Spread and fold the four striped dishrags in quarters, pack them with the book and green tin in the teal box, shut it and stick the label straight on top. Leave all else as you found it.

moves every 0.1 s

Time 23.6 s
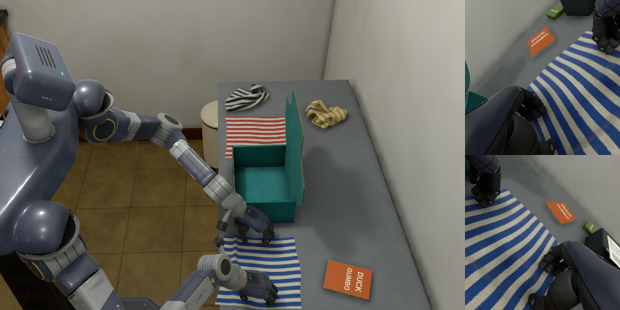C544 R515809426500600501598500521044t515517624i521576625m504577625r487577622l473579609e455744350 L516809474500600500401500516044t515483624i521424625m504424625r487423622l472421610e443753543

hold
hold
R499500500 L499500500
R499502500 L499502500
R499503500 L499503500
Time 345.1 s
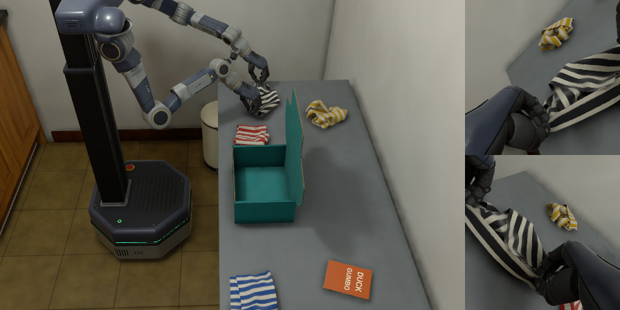C544 R517803638503600500600497501000t516543622i521558624m504558624r487555622l473557609e429776592 L527803686504600499402504520000t516457621i521443624m504442624r488444622l472442609e441754745

R501480500500498500500 L498481499
R500480500500498500500 L497480499500499500500e505491504
R501480500500498500500 L496480500
R501480500500498500500 L496480500500499500500
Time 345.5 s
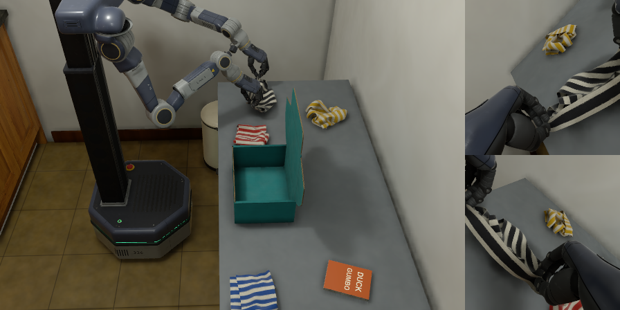C544 R518795638502600501600498505000t516544622i521558624m504558624r487554622l473557609e433774591 L526795686503600500402503519000t516457621i521443624m504442624r488444622l472443609e443750747

R502481499500498500500 L497480499500499500500
R502481499500498500500 L497480499500499500500r500501500
R502480499500498500500 L496481500500498500500
R501480500500498500500 L495481500
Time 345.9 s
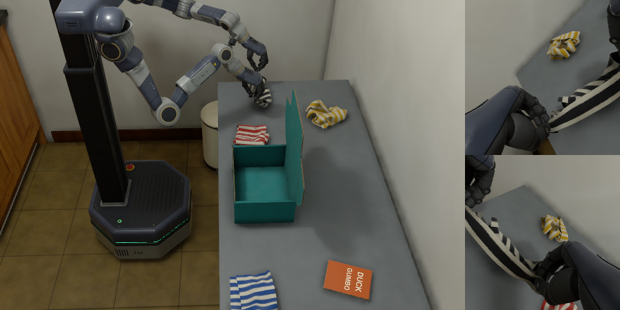C544 R519786638502600500600498508000t516544622i521558624m504558624r487554622l473557609e437771591 L525786686503600499402503517000t516457621i521443624m504442624r488445622l472443609e444748748

R501480500500498500500 L495480500500499500500
R500481500 L495480500500499500500e506490503
R500481499500498500500 L495481499500499500500e506489503
R500481499 L495481500501499500500
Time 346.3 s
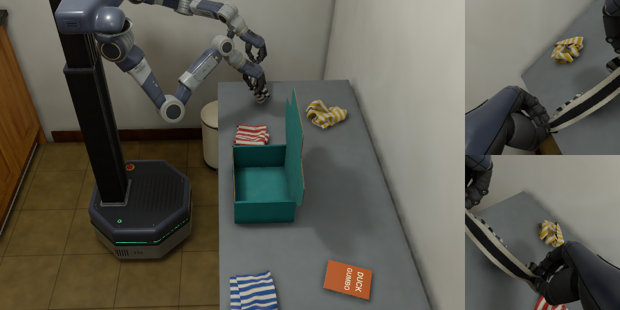C544 R520777638502600501599498511000t516544622i521558624m504558624r487554622l473557609e442768591 L523778686503600500401503515000t516457621i521443624m504442624r488445622l472443609e446744750

R499481499500499500500 L495481499500499500500
R498481499500499500500 L494481499500499500500
R497481499500498500500e511492497 L493481499500499500500
R497481499e511492497 L493481499
